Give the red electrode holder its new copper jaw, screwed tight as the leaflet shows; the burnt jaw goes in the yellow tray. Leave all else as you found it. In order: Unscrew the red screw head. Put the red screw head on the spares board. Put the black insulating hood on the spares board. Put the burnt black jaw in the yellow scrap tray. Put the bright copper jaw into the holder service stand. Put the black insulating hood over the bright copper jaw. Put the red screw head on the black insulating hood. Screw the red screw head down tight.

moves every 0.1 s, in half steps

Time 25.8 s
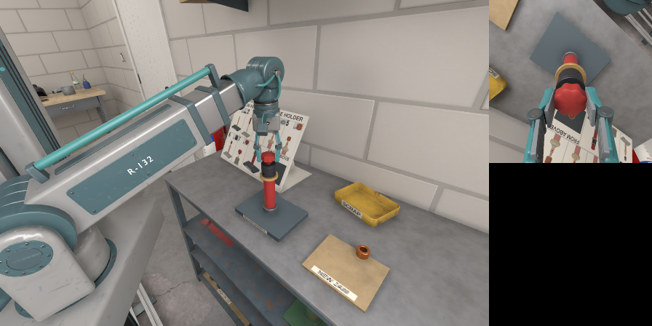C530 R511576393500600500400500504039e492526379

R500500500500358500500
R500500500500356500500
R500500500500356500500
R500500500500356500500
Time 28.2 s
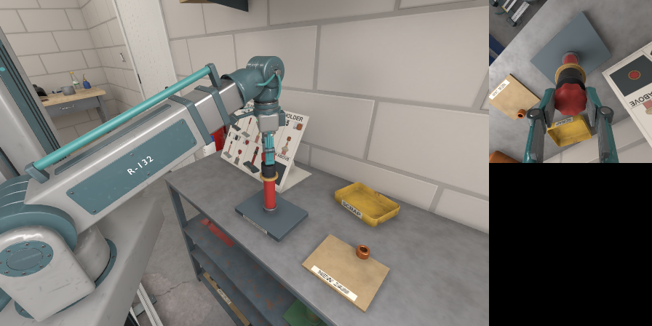C530 R511576393500600500483500599039e492526379

R500500500500424500500
hold
hold
hold
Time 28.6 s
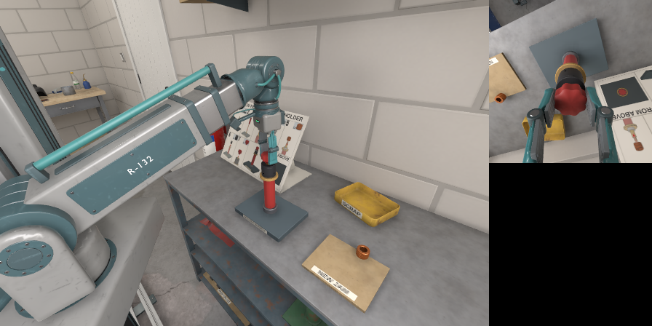C530 R511576393500600500461500592039e492526379

hold
R500500500500500500511
hold
hold
hold
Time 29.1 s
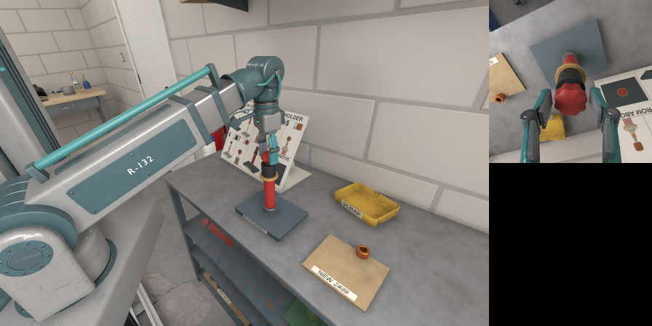C530 R511576393500600500460500592050e492526379

R500500500500508500500
R500500500500546500500
R500500500500590500500
R500500500500624500500
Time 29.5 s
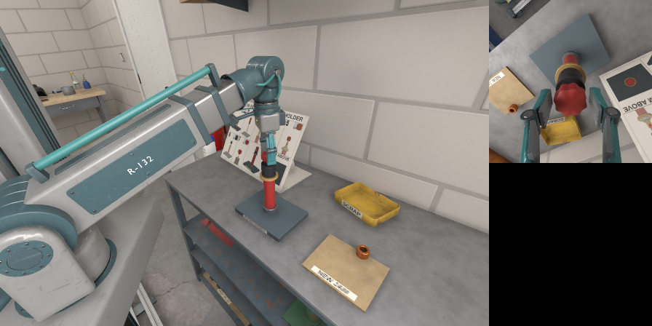C530 R511576393500600500489500599050e492526379

R500500500500638500500
R500500500500642500500
R500500500500642500500
R500500500500644500500
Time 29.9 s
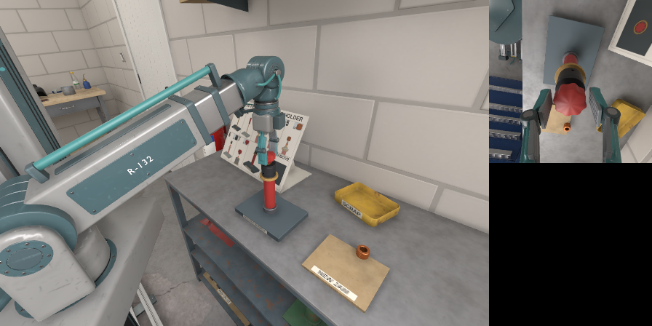C530 R511576393500600500565500576050e492526379

R500500500500644500500
R500500500500644500500
R500500500500642500500
R500500500500642500500
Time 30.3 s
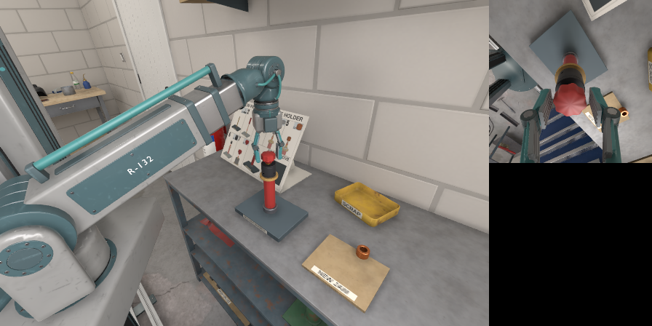C530 R511576393500600500600500504050e492526379

R500500500500642500500
R500500500500644500500
R500500500500644500500
R500500500500644500500
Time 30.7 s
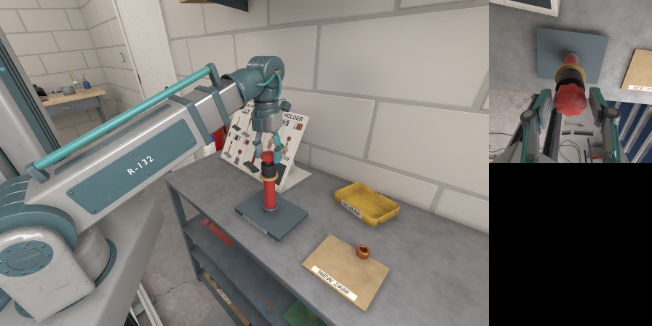C530 R511576393500600500571500429050e492526379

R500500500500642500500
R500500500500642500500
R500500500500642500500
R500500500500644500500
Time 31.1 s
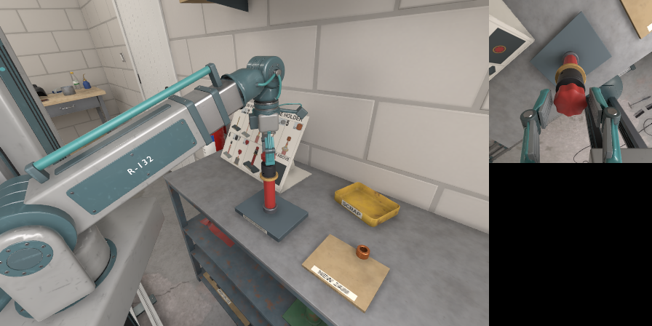C530 R511576393500600500497500400050e492526379

R500500500500644500500
R500500500500644500500
R500500500500642500500
R500500500500642500500
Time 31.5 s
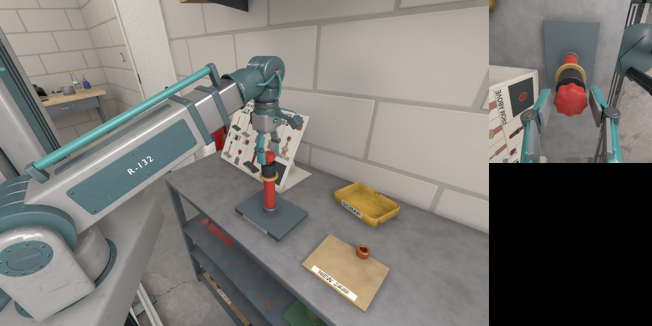C530 R511576393500600500424500434050e492526379

R500500500500642500500
R500500500500644500500
R500500500500644500500
R500500500500644500500
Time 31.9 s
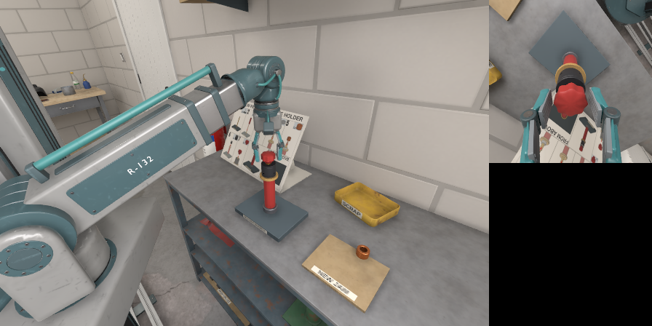C530 R511576393500600500401500511050e492526379

R500500500500634500500
R500500500500596500500
R500500500500552500500
hold
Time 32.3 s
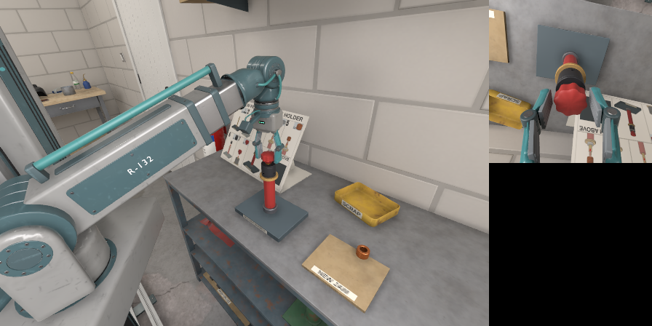C530 R511576393500600500419500559050e492526379

hold
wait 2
R500500500500500500460
R500500500500500500460
R500500500500500500460
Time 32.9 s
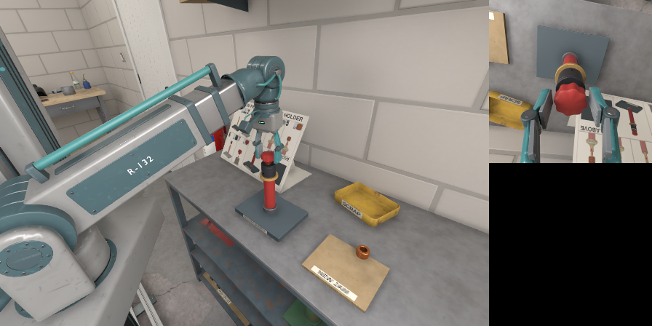C530 R511576393500600500420500560046e492526379

hold
R500500500500500500460
hold
R500500500498476499500
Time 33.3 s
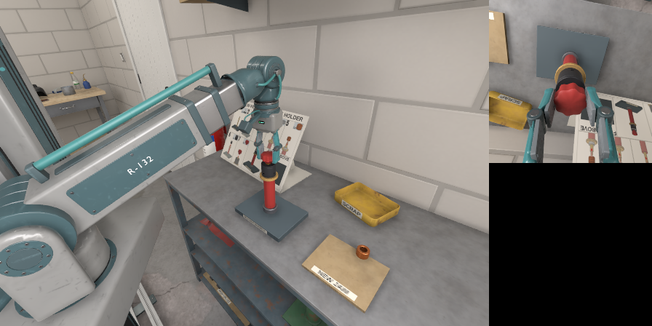C530 R511576393500600500420500560039e492526379

R500500500498432499500
R500500500500390500500
R500500500500368500500
R500500500500360500500
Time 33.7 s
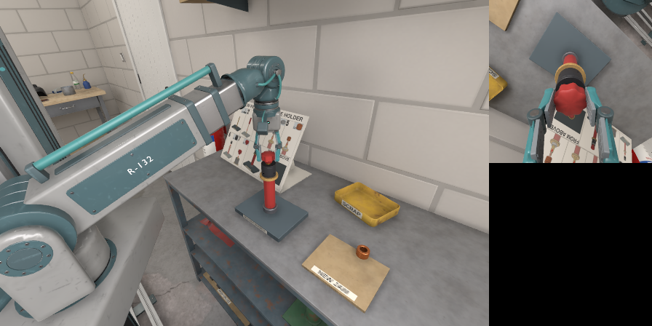C530 R511576393500600500400500505039e492526379

R500500500500358500500
R500500500500356500500
R500500500500356500500
R500500500500356500500
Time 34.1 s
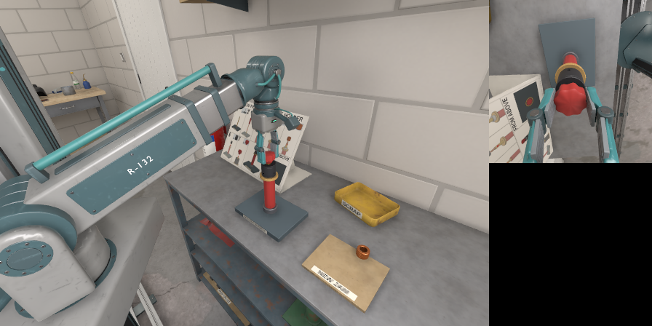C530 R511576393500600500429500430039e492526379

R500500500500358500500
R500500500500358500500
R502500501500358500500
R502500501500356500500
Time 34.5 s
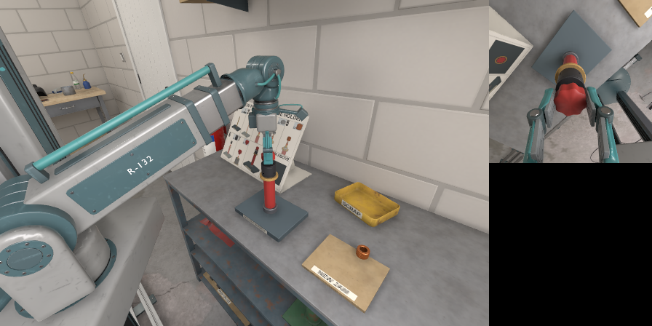C530 R511576393500600500502500400039e492526379

R502500501500356500500
R502500501500356500500
R502500501500358500500
R502500501500358500500
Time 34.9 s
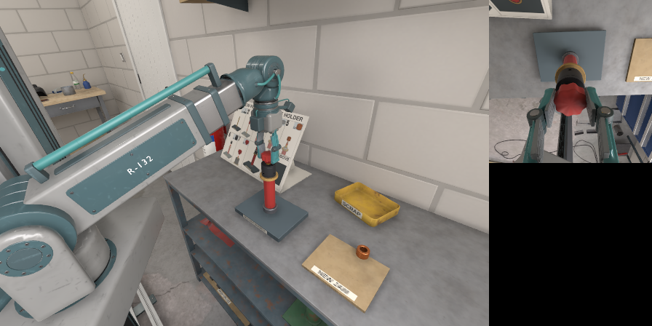C530 R511576393500600500575500434039e492526379

R502500501500356500500
R502500501500356500500
R502500501500356500500
R499500502500358500500
